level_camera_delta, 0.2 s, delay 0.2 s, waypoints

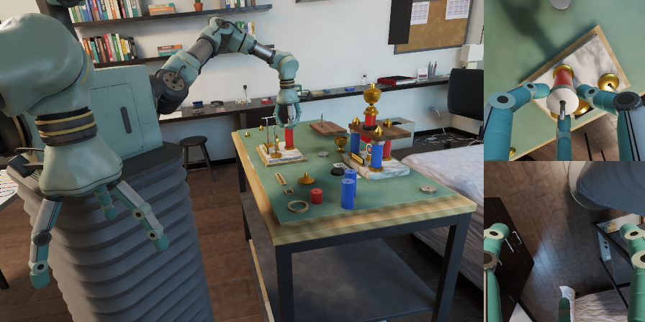R -214 230 329, 0 100 0, 64 0 77, 142, tips 0 -82 147, 71 41 147, -71 41 147. L 164 315 1154, 0 100 0, 3 0 -100, 41, tips 0 26 146, 25 -15 146, -26 -15 146. Base. Camera 463, -4 37 93, 99 10 0

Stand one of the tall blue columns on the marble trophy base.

R500500500500500500500 L510460460500500500518t500511500i507496500m492495500 B500500500
